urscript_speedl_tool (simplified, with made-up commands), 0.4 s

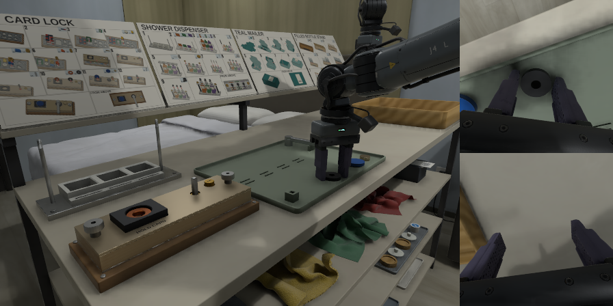R 494 49 1113, 0 100 0, -73 0 -69, 94. L 229 254 648, 0 100 0, -97 0 -23, 47. Base. Camera 271, -1 29 96, 100 3 0

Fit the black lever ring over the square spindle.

right: speedl(in_tool([0.000, 0.000, 0.000, 0.00, 0.00, 0.00]), a=5)
right: rq_move(0)
left: speedl(in_tool([0.000, 0.000, -0.009, 0.00, 0.00, 0.00]), a=5)
left: rq_move(167)
set_base([0.000, 0.000, 0.000])
